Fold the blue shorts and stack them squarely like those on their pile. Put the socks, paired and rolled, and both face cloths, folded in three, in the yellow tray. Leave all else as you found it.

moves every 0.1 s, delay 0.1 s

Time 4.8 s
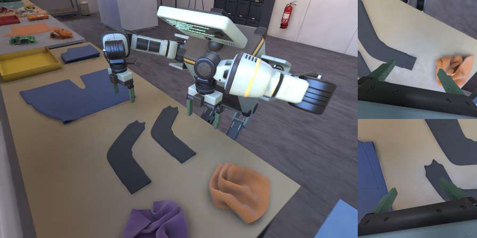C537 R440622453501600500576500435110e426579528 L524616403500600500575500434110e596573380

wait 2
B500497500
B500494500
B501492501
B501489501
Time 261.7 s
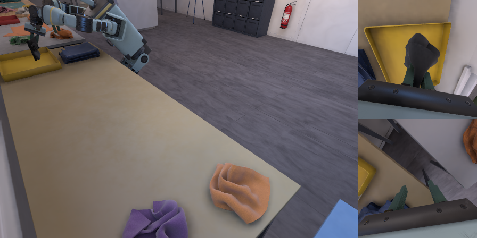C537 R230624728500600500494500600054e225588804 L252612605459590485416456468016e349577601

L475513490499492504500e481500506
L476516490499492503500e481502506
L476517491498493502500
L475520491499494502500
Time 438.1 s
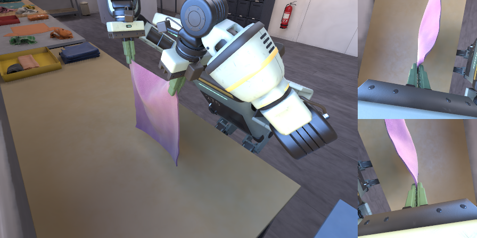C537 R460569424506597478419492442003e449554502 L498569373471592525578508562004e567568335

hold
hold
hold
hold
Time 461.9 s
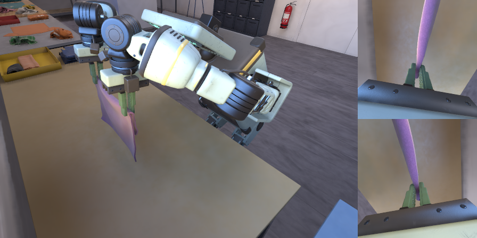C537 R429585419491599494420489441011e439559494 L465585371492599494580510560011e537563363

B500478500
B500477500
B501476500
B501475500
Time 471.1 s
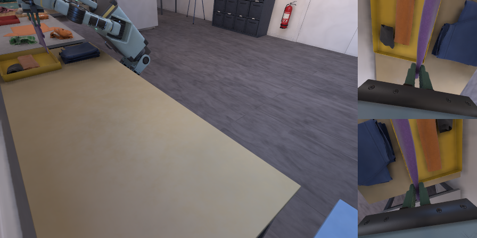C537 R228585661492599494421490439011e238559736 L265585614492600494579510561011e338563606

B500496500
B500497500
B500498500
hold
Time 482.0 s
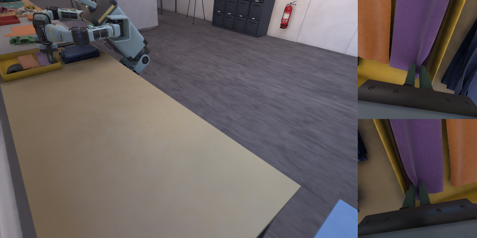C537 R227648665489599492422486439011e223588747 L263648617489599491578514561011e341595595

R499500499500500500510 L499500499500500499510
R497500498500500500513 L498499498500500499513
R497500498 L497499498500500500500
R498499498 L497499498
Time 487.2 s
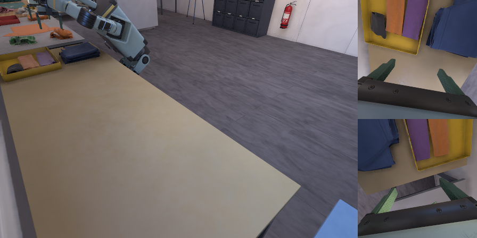C537 R228588688488599491422485439109e228563765 L287589614489599491578514561110e358567595

hold
hold
hold
hold
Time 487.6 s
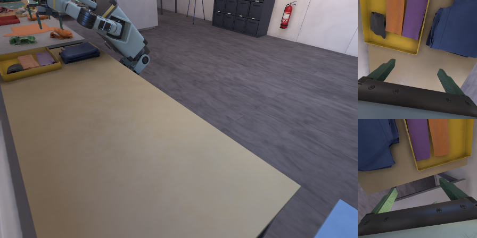C537 R228589688489599491422486439109e228563765 L287589614489599491578514561110e358568595

hold
hold
hold
hold
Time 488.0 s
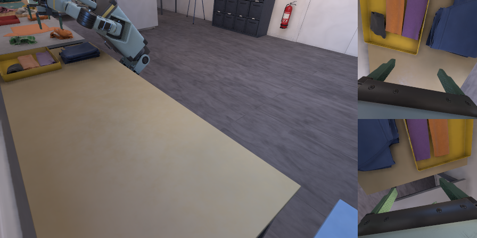C537 R228589688489599491422486439109e228563765 L287589614489599491578514561110e358568595

done
